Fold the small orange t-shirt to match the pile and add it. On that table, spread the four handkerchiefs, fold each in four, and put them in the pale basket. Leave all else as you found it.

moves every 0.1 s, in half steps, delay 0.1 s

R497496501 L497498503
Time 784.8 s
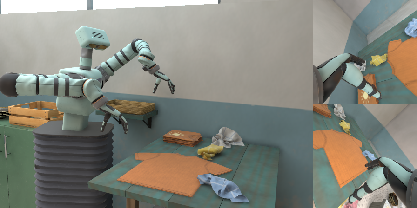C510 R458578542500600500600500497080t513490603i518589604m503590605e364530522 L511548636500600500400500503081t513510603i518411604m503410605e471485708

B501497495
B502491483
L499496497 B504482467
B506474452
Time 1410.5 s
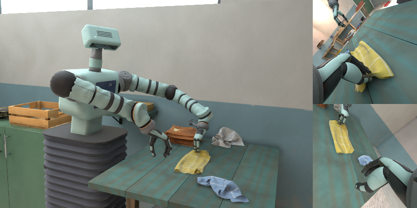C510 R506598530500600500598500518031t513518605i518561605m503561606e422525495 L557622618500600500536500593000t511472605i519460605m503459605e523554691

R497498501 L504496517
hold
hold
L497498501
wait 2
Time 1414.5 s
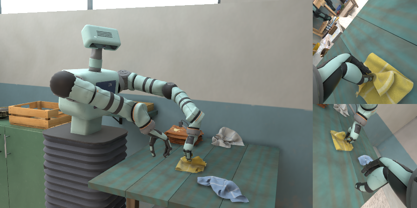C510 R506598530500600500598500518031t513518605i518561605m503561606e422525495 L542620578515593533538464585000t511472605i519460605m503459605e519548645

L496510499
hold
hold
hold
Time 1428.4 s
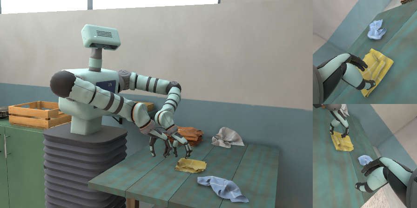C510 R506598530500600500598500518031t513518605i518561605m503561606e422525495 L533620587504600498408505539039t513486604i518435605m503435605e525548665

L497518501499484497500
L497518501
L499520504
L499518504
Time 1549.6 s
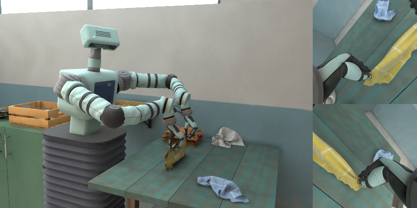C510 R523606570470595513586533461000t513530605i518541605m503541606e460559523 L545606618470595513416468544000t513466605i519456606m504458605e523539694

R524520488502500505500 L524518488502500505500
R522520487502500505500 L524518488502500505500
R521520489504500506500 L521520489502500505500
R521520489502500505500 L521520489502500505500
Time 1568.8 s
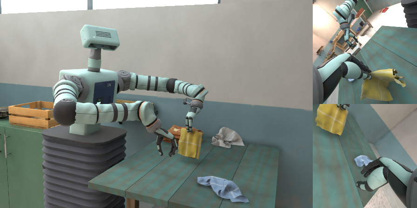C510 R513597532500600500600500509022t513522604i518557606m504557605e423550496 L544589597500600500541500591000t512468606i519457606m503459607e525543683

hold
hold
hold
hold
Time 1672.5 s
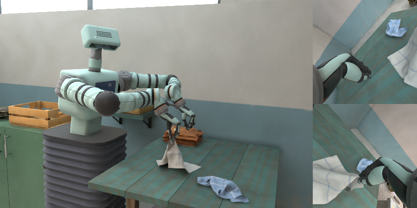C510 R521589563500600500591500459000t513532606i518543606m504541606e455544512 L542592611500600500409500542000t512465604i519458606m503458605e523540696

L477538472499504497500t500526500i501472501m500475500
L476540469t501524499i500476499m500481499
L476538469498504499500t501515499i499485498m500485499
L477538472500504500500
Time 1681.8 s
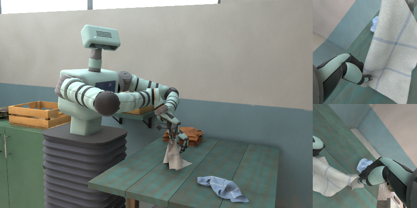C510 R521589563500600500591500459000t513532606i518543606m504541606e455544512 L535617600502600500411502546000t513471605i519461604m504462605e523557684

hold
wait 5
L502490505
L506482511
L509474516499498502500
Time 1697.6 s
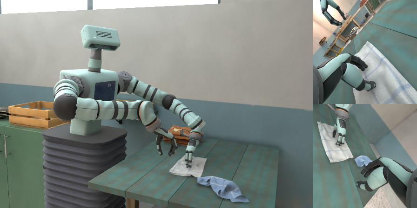C510 R512597532500600500599500510022t513522605i518557606m503557605e424545495 L543628585500600499528501596040t512488604i517436605m503435605e520566670

Li500505500m500505500
Lt500496500i500505500m500505500
Lt500496500i500505500m500505500
Lt500495500i500505500m500505500
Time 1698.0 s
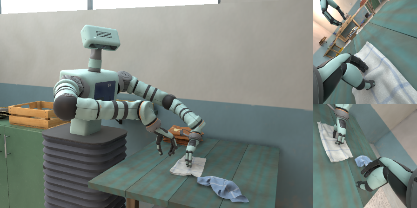C510 R512597532500600500599500510022t513522605i518557606m503557605e424545495 L543628585500600499528501596032t512486604i517442605m503441605e520566670

Li500505500m500505500
Lt501495500i500505500m500505500
Lt501495500i500505500m500505500
Lt501495500i500505500m500505500
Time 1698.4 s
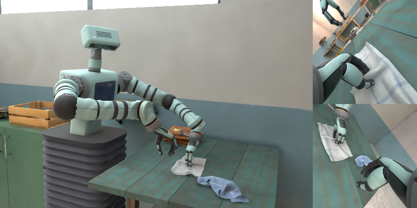C510 R512597532500600500599500510022t513522605i518557606m503557605e424545495 L543628585500600499528501596023t512482604i517448605m503447605e521566670

Lt500495500i500505500m500505500
Lt500494500i500505500m500505500
Lt500494500i500506500m500505500
Lt500494500i500506500m500506500
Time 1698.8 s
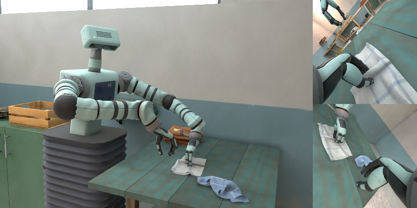C510 R512597532500600500599500510022t513522605i518557606m503557605e424545495 L543628585500600499528501596012t512478605i517454606m503453606e521566670

Lt500494500i500506499m500506500
Lt500493499i500506498m500506499
Lt500493499m500505499
Lt501494499m500502499
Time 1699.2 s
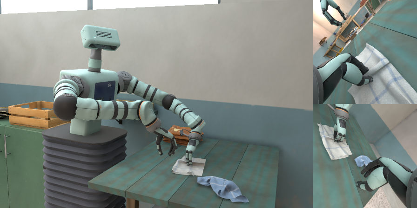C510 R512597532500600500599500510022t513522605i518557606m503557605e424545495 L543628585500600498528502596003t512475605i518460605m503459606e520566670

Lt501490497i499505498m500503498
Lt501488497i499506498
hold
Lm501504498
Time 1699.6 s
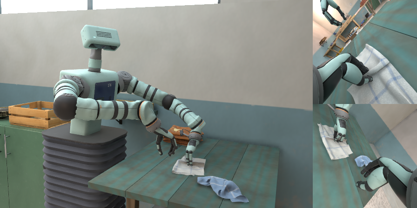C510 R512597532500600500599500510022t513522605i518557606m503557605e424545495 L543628585500600498528502596001t512473605i517461604m503459606e520566670

hold
Li500505498
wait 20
L497492501
L497484501
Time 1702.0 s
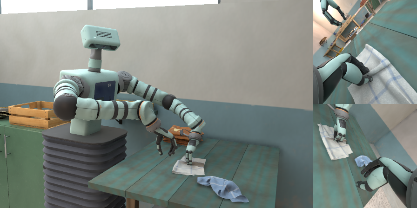C510 R512597532500600500599500510022t513522605i518557606m503557605e424545495 L543628585500600498528502596000t512473605i518462604m504459606e521566670

L499478502t502489497
L497476501
L497476503e504482500
L499476504m500504498
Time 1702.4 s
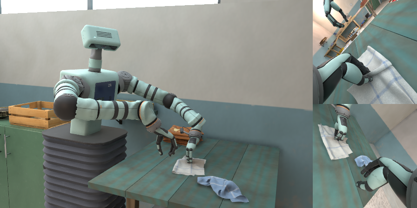C510 R512597532500600500599500510022t513522605i518557606m503557605e424545495 L543624585500600498528502596000t512473605i518462604m504459605e522563671

L499476502
L497478501
L499486502
L499494502
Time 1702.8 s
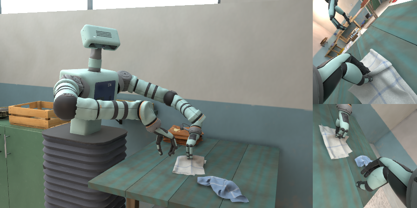C510 R512597532500600500599500510022t513522605i518557606m503557605e424545495 L543620585500600498528502596000t512473605i518462604m503459605e522560672

hold
hold
L492498503
L487500506
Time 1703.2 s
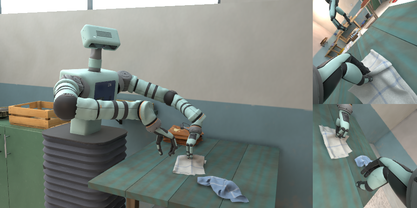C510 R512597532500600500599500510022t513522605i518557606m503557605e424545495 L543620585499600498528502596000t512473605i518462604m503459605e522560672

L486502508
L484504507
L490506505
L495508502
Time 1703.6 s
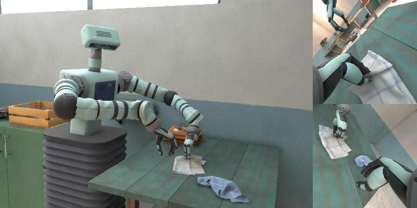C510 R512597532500600500599500510022t513522605i518557606m503557605e424545495 L540621586500600498528502596000t512473605i518462604m503459605e522561674

L497510501
L497512501
L499514502
L499514502
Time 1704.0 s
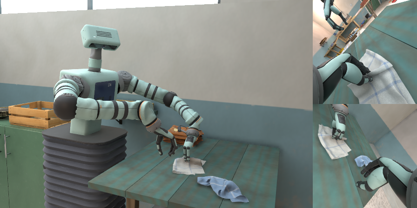C510 R512597532500600500599500510022t513522605i518557606m503557605e424545495 L540625586499600498528502596000t512473605i518462604m503459605e522563673

L499512502
L499508502
L499504502
hold
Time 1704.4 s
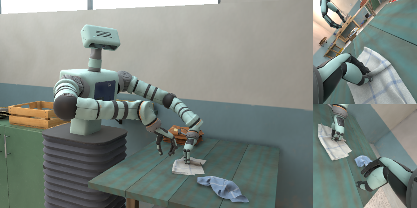C510 R512597532500600500599500510022t513522605i518557606m503557605e424545495 L541627586499600498528502596000t512473605i518462604m503459605e521565673

hold
L497496501
Lt501495498i499497500m500497500
L497494501t501505499i500484502m500487500
Lt501513500i500477502m500477501
Lt500514501i500477500m501482500
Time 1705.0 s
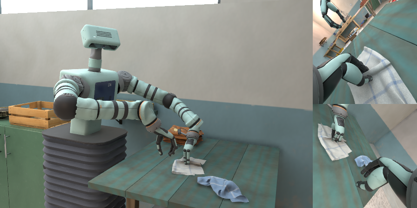C510 R512597532500600500599500510022t513522605i518557606m503557605e424545495 L540627586499600498528502596017t513477604i518449606m503447606e521564673

Lt500510500m501487499
hold
Lm500497500
hold
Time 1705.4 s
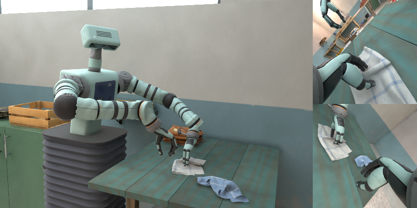C510 R512597532500600500599500510022t513522605i518557606m503557605e424545495 L540627586499600498528502596040t513487604i518435606m504435605e521564673

hold
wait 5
R506498507500504500500t500495500i500505500m500505500 L499486504
R513498511500510500500t500493500i500507500m500507500 L499476504
R519500518500516500500 L500466504
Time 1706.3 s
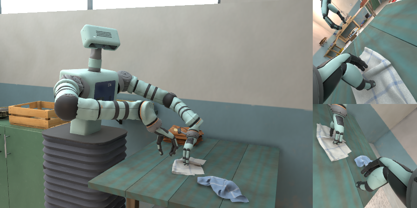C510 R514597533500600500600500507030t513518605i518561606m503561605e426546495 L540624586500600498528502596040t513487604i518435606m504434605e522563674

R525502523500518500500 L500458504500498500500
R531504525499518497500 L502456507500490500500
R534506528499520497500t500499500m500501500 L502458511500482500500
R535508531500520500500 L505460521500476500500
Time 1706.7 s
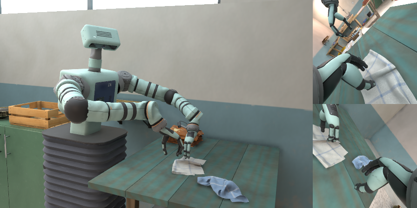C510 R521599538500600500600500492036t513515605i518564606m503564605e435549499 L541616587500600498520502598040t513487604i518435606m504434605e523557678

R536508533500518500500 L510460530500470500500e508462535
R538510534498518499500 L514462536502468501500e507458537
R538512534498518499500e553512536 L516464541502470501500e502462539
R539514532501518498500e551512539 L517464543499470502500
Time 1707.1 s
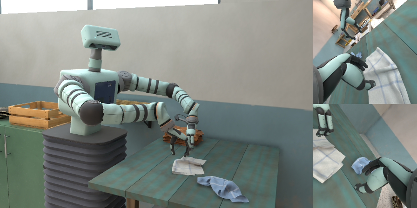C510 R530602545499600500597501478036t512515605i518564606m503564605e446552506 L545608595500600499497501600040t513487604i518435606m504434605e525548687

R540514535501518498500 L519464546500470500500
R536518533498518499500 L518466548502470501500
R535516531498518499500 L517466543502470501500
R533518530501518498500 L517468539502470501500
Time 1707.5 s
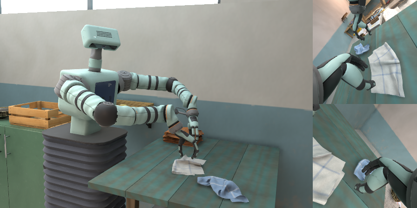C510 R539606552499600500593500464036t512515605i518564606m503564605e456555516 L549601605500600499473501596040t513487604i518435606m504434605e523541697

R530520527501520498500 L516468536502468501500
R528522526499522497500 L515470534500468500500
R527522524499522497500 L514470531500470500500
R527524524500522500500 L514470529500470500500
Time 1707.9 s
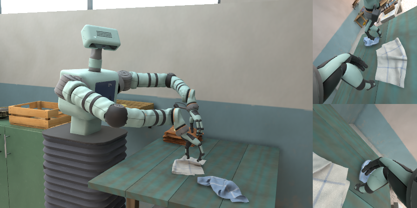C510 R546612558500600500586500449036t512515605i518564606m503564605e464559527 L553594613500600500451500587040t513487604i518435606m504434605e521535703

R526528521500524500500 L517470528500470500500
R524532520499524497500 L520472527500470500500
R522532519499522497500 L518474526502470501500
R516524515501516498500 L512478520502476501500
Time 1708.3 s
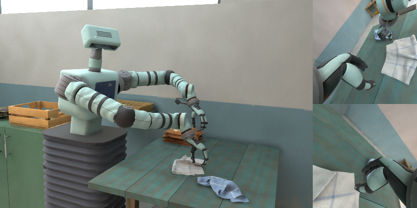C510 R552619563500600500576500434036t512515605i518564606m503564605e470562541 L558589619500600500432500573040t513487604i518435606m504434605e520531706

R509516510501512498500 L506484511500484500500
R503508503 L502490505501492498500
hold
R496496499
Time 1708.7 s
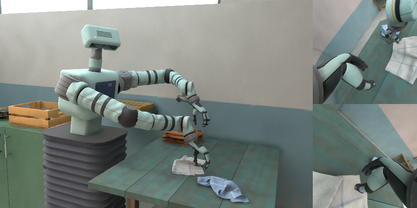C510 R554622564500600500572500430036t512515605i518564606m503564605e471563545 L559587621500600500426500567040t513487604i518435606m504434605e519530707

L496496499500500500500
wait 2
R496496499
R495496496 L497498497
hold
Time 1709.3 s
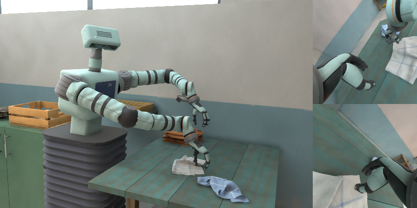C510 R554622564500600500572500431036t512515605i518564606m503564605e471563545 L559587621500600500426500567040t513487604i518435606m504434605e519530707

hold
L496496499
hold
R496498499
R498502499
